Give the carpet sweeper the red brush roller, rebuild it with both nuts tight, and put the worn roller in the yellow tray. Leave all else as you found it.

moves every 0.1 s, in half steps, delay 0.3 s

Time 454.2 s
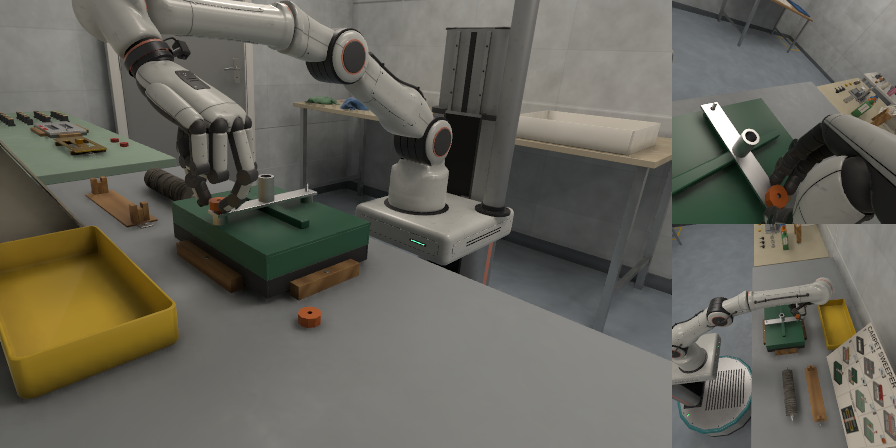C521 R458553411501600500593499463024t522543677i534588679m509588678r486557594l469556584e500503487

Rt501511497i499493498m500496498r500500496l501501496
Rt501508498m500496499r500500496
R501496504500514500500r500500496l501501496
R501496504500536500500r500500496l501501497
R501496504498548501500t501509498r500501496l501501497
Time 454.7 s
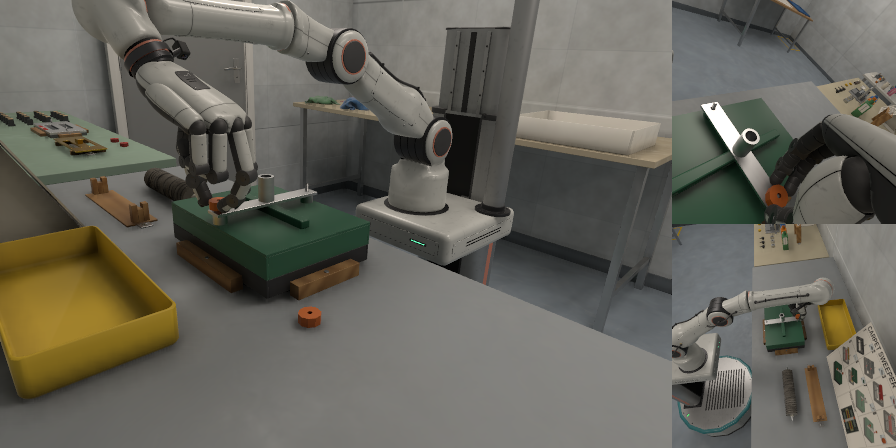C521 R458553411501600500593499463021t521545676i534588678m509586677r486557591l470557582e500503487

R501496504498552501500t502510498m500496498r500501496l500501497
R501496504498560501500t503512497i499493498m500495498r500501496l500500497
R501496504498568501500r500501496l500501497
R501496504497576503500r499501497l500501497
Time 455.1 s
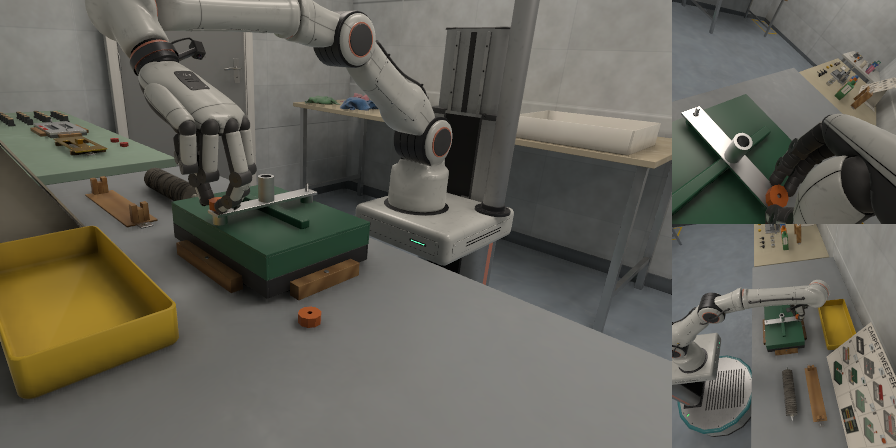C521 R458553411502600501583499444021t520545676i534587678m509586678r486557586l470558578e504493493

R501496504497580503500r499501497
R502496506497580503500
R502498506498576504500r500502499l500500499
R502498506498566504500
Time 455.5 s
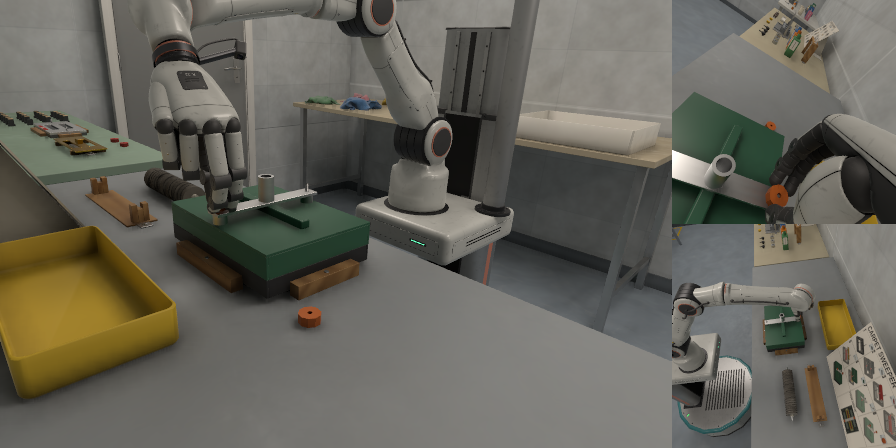C521 R458553411502600501545500411020t521545676i534587678m509586677r486559582l469559574e516479504

R504496505498558504500
R504498505500554503500
R504498505500554503500
R504498505500550503500
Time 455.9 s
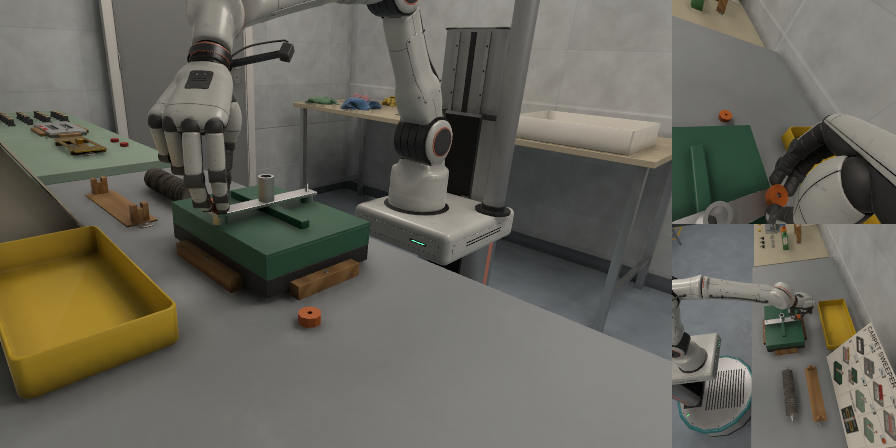C521 R458553411502600500490500401020t521545676i534588678m509586677r486560580l469559573e529469513

R504498505500546503500
R503498503501546502500
R503498503501546502500
R503498503501546502500t503510498m499494498r499501499
